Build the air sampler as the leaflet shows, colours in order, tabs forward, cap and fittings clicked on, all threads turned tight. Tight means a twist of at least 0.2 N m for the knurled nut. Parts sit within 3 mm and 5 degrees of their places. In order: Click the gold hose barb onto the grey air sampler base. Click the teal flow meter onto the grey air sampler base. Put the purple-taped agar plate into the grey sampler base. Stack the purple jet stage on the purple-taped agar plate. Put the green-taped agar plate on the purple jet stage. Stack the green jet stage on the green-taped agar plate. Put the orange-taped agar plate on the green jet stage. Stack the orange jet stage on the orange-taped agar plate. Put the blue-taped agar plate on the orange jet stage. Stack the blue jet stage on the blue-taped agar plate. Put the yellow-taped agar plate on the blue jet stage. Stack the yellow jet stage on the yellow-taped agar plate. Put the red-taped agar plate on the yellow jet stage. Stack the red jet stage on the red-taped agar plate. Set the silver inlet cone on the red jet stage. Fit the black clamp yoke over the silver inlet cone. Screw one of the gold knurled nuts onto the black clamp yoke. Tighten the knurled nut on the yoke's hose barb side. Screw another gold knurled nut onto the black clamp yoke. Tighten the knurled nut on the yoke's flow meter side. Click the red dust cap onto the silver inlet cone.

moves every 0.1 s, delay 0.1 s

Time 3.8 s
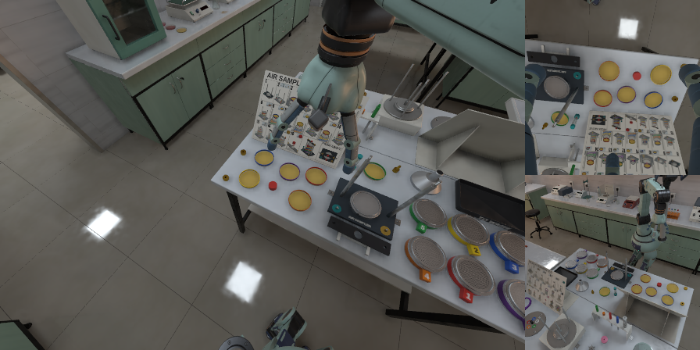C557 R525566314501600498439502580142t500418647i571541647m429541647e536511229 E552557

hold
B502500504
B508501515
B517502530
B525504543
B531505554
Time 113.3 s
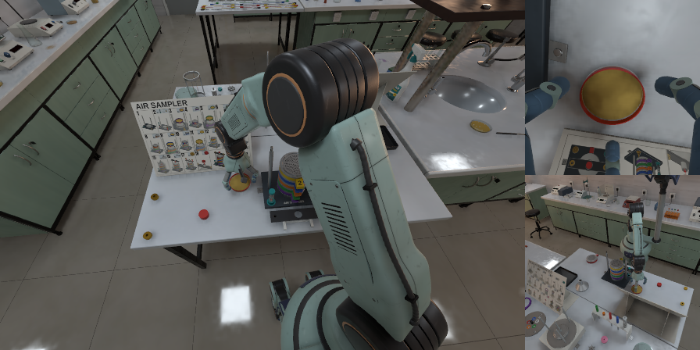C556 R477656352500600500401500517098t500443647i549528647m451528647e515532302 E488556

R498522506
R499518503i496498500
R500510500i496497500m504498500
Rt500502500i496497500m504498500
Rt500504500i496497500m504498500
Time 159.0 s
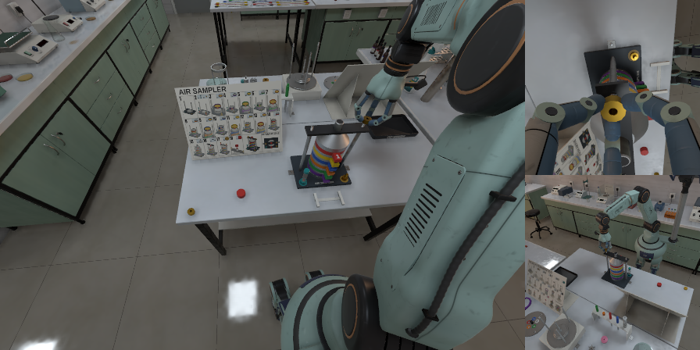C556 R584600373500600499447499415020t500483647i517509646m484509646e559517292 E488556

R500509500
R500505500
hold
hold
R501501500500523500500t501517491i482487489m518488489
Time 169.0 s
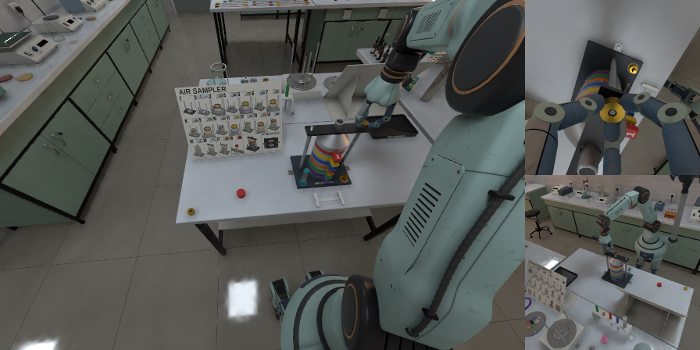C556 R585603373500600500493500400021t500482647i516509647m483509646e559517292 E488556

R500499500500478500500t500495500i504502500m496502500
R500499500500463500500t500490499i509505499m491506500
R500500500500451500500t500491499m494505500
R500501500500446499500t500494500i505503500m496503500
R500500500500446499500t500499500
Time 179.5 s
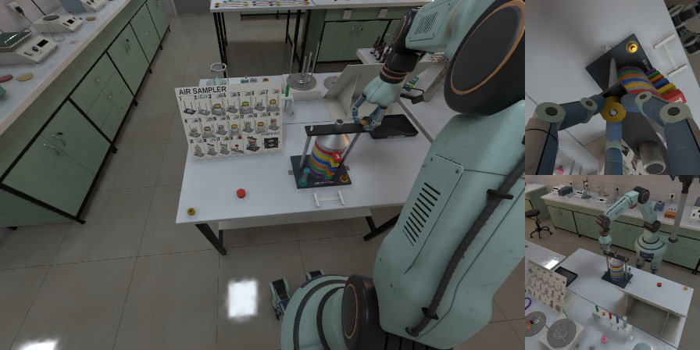C556 R584604373500600500415500448020t500483646i516509646m485511646e559517293 E488556

R500499500500544500500t500521488i475485483m522484484
R500499500500542500500
R500499500500538500500
R500499500500533501500t500521489
R500499500500531501500
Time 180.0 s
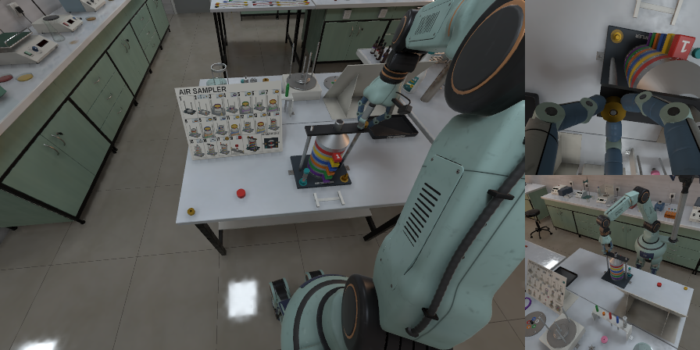C556 R585604372500600500405500532020t500484646i516509646m485510645e559517292 E488556

R500499500500530500500t500518490i477487486m519485487
R499499501500530500500t500515493i482489490m514487491
R500499501500530500500
R500499501500529501500t500516492i481489489m516487490
R500500500500529501500t500519490i478488486m518486487
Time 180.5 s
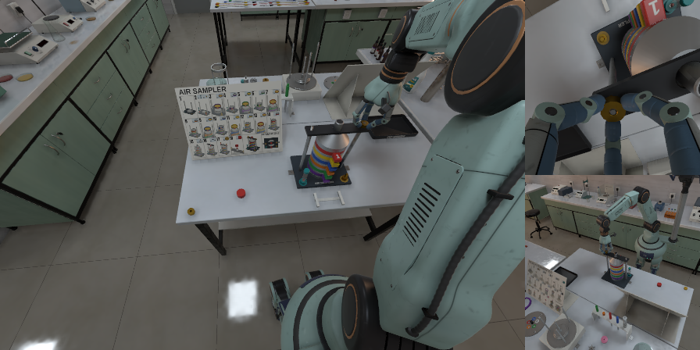C556 R584604373500600500438500579020t500483646i516509646m484510646e559517293 E488556

R500500500500529500500t500521489i476487485m521485486
R500499501500530500500t500522488i475486483m522484484
R500499501500530500500t500516492i482489489m515487490
R500499501500530500500t500517491i480488488m517486489
R500499501500529500500t500520490i478487486m519485487
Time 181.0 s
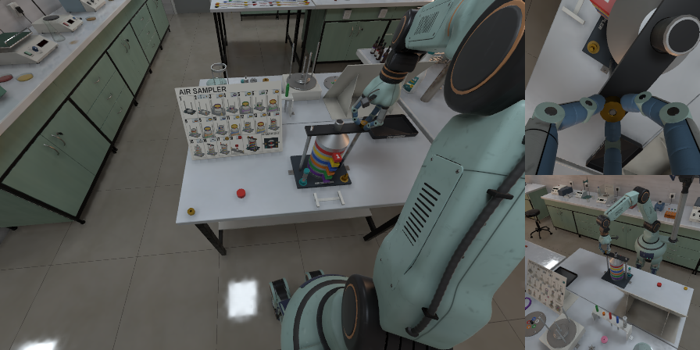C556 R584604373500600500490500599020t500483646i516509646m484509646e559517293 E488556

R501499500501524501500t500522488i475486484m522484485
R501499500501520500500i476486484
R500499500500517500500
R500499501500515500500
R501499501500515500500t500516492i482489490m515487490
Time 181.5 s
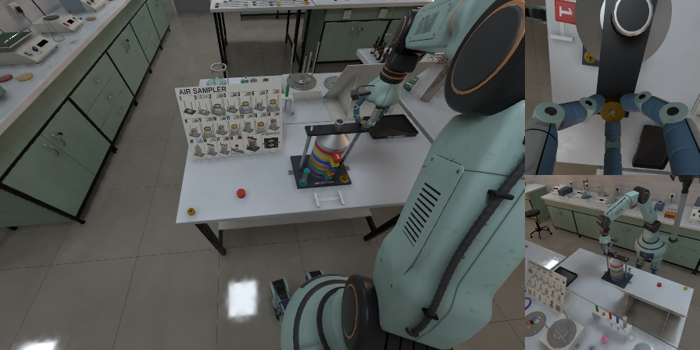C556 R584604372500600500531500595020t500483646i516509646m485509646e559517292 E488556

R500499500500515500500t500517492i481490489
R500499500500515500500t500519490i479489487m517485488
R500499501500515500500t500521489i476487485m520484486
R500499501500515500500t500522488i475487484m521483485
R500499500501515500500
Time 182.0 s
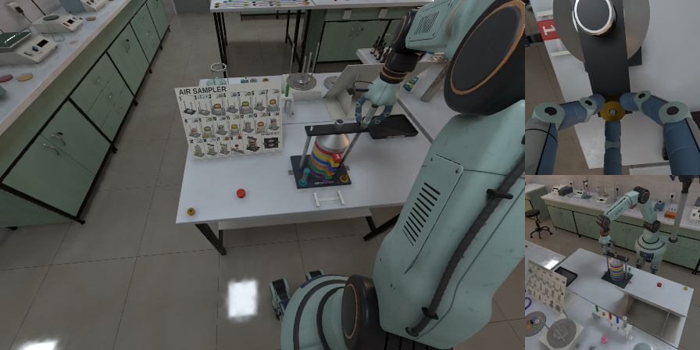C556 R584604373500600499556501583020t500483647i517508646m485509646e559518293 E488556

R500499501501515500500
R500499501500515500500
R500499501500515500500
R500499501500515500500i473489483m519482485
R500499501500515500500
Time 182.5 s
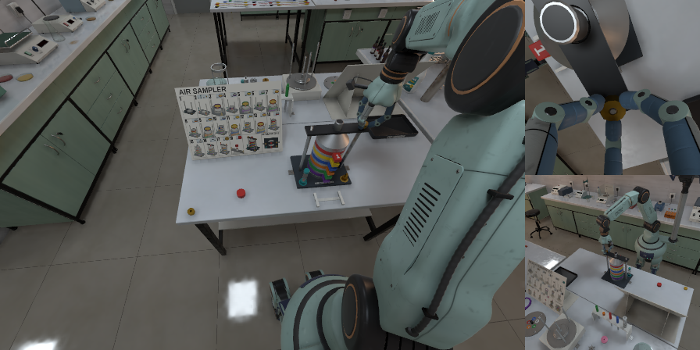C556 R584604372500600500577500564020t500483646i518506646m486510645e559517293 E488556

R500499502501515500500
R500499502501515500500i471491483m518484486
R500499502500515500500
R500499502500515500500
R500499502500515500500
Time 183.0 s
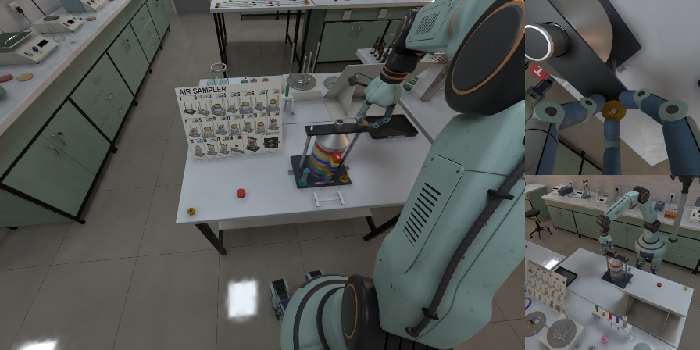C556 R584604372500600500592500540019t500483646i518506646m486508645e559517293 E488556

R500499502500515500500
R500499502501514500500t501522488i470493483m517484487
R501499502501509500500
hold
R501500503t501522488i469495483
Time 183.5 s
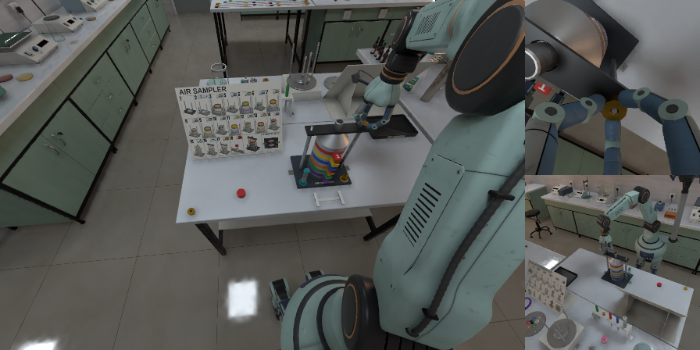C556 R584604372500600500598500521019t500483646i519505646m486508645e559517293 E488556

hold
Rt501517491i476492487m513486491
Rt500506498i491499497m504495498
Rt500499500i501501500m499500500
Rt500497500i503502500m498501500
R501500501t500496499i505503500m497502499
Rt500489499i508508500m491506500
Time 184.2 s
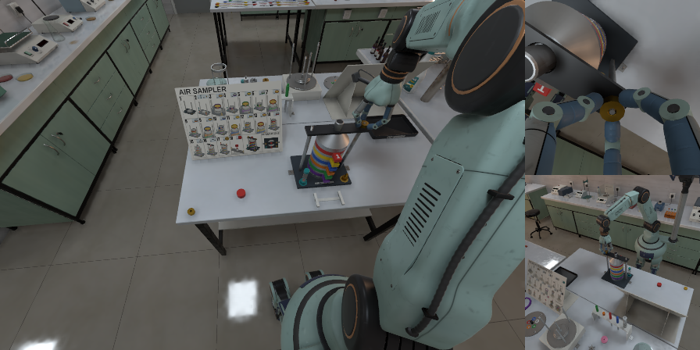C556 R584604373500600500598500520025t500479647i520505646m483510646e559517292 E488556

Rt500489499i505508500m488507500
Rt500493500m493504501
Rt500499500
Ri500502500m501499501
R500498500t500503501i498500501m502498501
R499490500t500502499i496499499m502498499
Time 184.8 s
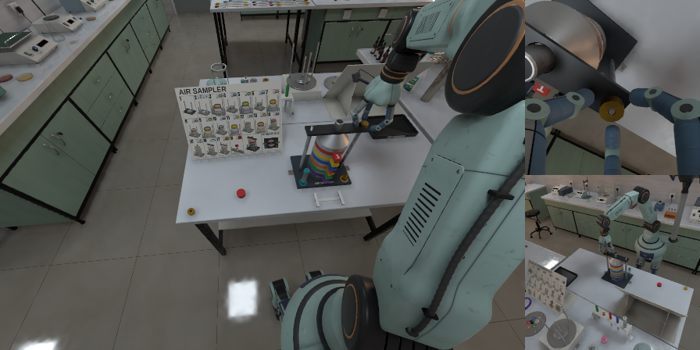C556 R585604373500600500598500520044t500470646i526514646m474515646e559517292 E488556

R497481498500499500500t500502500i498499500m502499500
R487477491500495500500
R475478484500489500500
R465482479500485500500
R460485477499483500500
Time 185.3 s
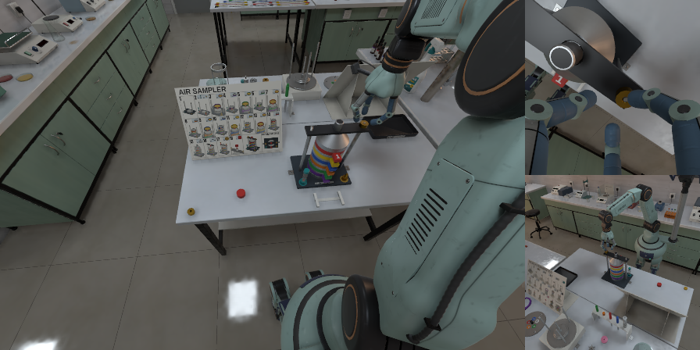C556 R579594369500600501596500528039t500472646i523513646m476514646e556514286 E488556

R458490477499482500500
R457496478500482500500
R457502480500482501500
R458506482499482501500
R458512484499482501500
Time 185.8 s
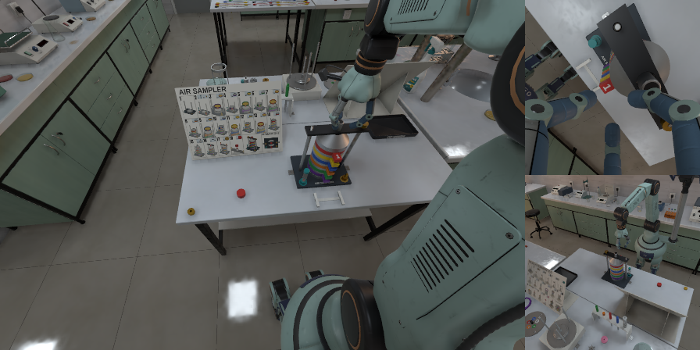C556 R556590357500600501581499558039t500473646i524513646m476514646e549508272 E488556

R457517485500482501500
R456522486500482500500
R457525488500482500500
R458529489499482501500
R459531490499483501500
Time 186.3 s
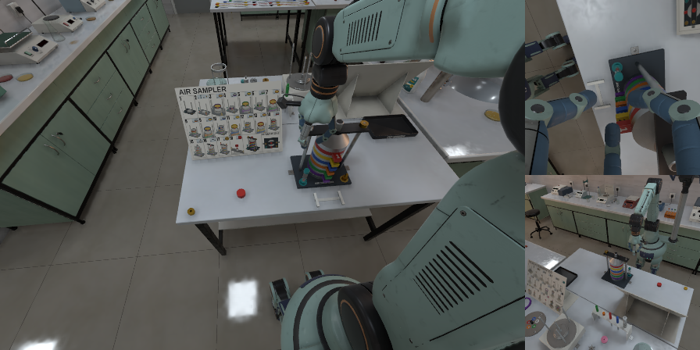C556 R532601349501600501556499583039t500473646i524513646m476514646e546507269 E488556

R460532491500484501500
R460533492500484501500
R460534492500484501500
R460534492500484501500
R460533492500484501500
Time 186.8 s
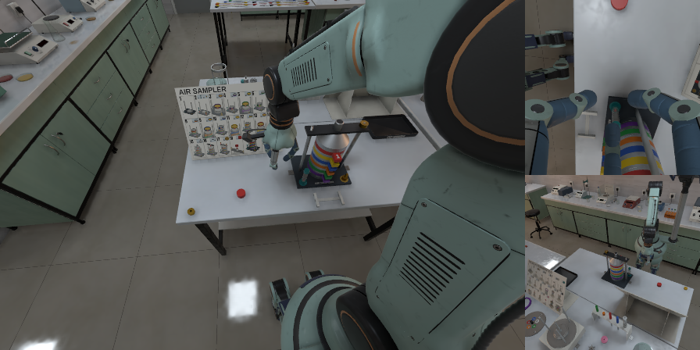C556 R509618344501600500527500596039t500473646i523513646m476514646e539510276 E488556

R460533492500483501500
R458531490500483501500
R457527489500483501500
R455522487500483501500
R454517485500482501500
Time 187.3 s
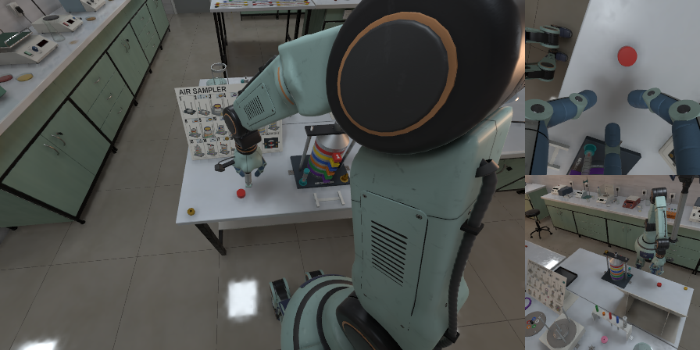C556 R489634339501600500499500600039t500473646i523513646m476514646e526517286 E488556

R454512483500482501500
R452509482500482501500
R453508483500482501500
R453510485500482501500
R453513486500482501500
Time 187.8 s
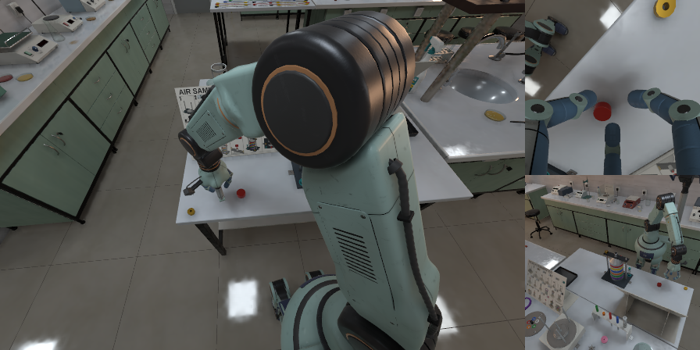C556 R461643330501600500461501592039t500473646i523513646m476514646e512524288 E488556

R453515487500482501500
R456518488500484501500
R460520489500485501500
R473519493500489501500
R486515497500494501500
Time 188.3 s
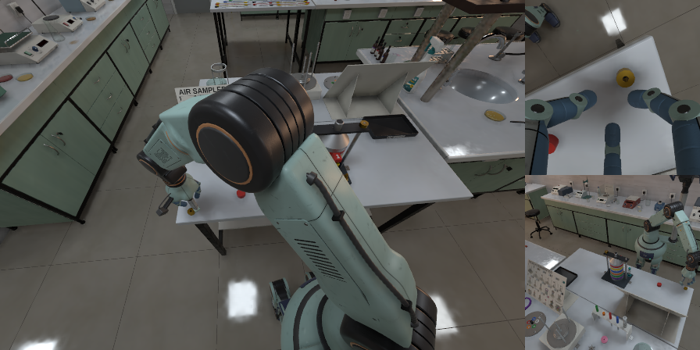C556 R436652323501600500434501575039t500473646i523513646m476514646e495536288 E488556

R495509499
hold
R500500500
hold
R500502500
